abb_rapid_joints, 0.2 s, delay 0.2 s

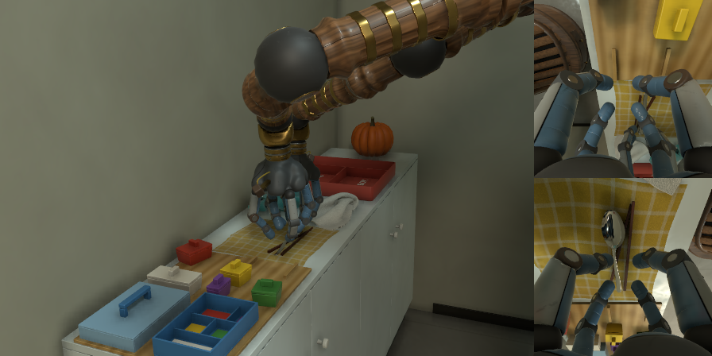R joints -63 74 113 88 112 69 11, 652 -15 826, 0 9 -100, -71 70 6, 46, tips 0 -33 179, 32 0 179, 0 32 179, -32 0 179. L joints 47 76 -114 107 71 -67 -70, 599 167 874, 0 -10 -100, 70 71 -7, 46, tips 0 33 179, 33 0 179, 0 -33 179, -33 0 179. Torso joints 444. Base. Camera 59 1326 1391, 43 -86 -29, -90 -44 -4
T_ROB_R: MoveAbsJ [-63.1,74.0,113.4,88.0,111.5,69.4,11.1], vmax, fine, tool0;
T_ROB_R: g_MoveTo 45.5;
T_ROB_R: Set_thumb [0.0,-32.8,179.1];
T_ROB_R: Set_index [32.5,0.2,178.9];
T_ROB_R: Set_middle [0.3,32.4,178.6];
T_ROB_R: Set_ring [-32.5,-0.2,178.9];
T_ROB_L: MoveAbsJ [46.9,76.3,-113.9,106.7,71.4,-67.0,-69.6], vmax, fine, tool0;
T_ROB_L: g_MoveTo 45.7;
T_ROB_L: Set_thumb [0.0,32.6,178.7];
T_ROB_L: Set_index [32.9,-0.3,178.5];
T_ROB_L: Set_middle [0.1,-32.8,179.0];
T_ROB_L: Set_ring [-32.6,0.1,178.6];
Set_torso [444.4];
Set_base [0.0,0.0,0.0];

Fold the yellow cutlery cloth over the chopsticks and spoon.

T_ROB_R: MoveAbsJ [-63.3,74.7,115.5,94.1,115.6,71.5,4.0], vmax, fine, tool0;
T_ROB_R: g_MoveTo 45.7;
T_ROB_R: Set_thumb [0.0,-32.9,179.1];
T_ROB_R: Set_index [32.7,0.2,178.9];
T_ROB_R: Set_middle [0.3,32.5,178.6];
T_ROB_R: Set_ring [-32.6,-0.2,178.8];
T_ROB_L: MoveAbsJ [45.2,74.0,-113.6,105.4,70.6,-64.0,-69.1], vmax, fine, tool0;
T_ROB_L: g_MoveTo 46.0;
T_ROB_L: Set_thumb [0.0,32.7,178.7];
T_ROB_L: Set_index [33.1,-0.3,178.5];
T_ROB_L: Set_middle [0.1,-32.3,179.0];
T_ROB_L: Set_ring [-32.7,0.1,178.6];
Set_base [-0.1,0.0,0.0];
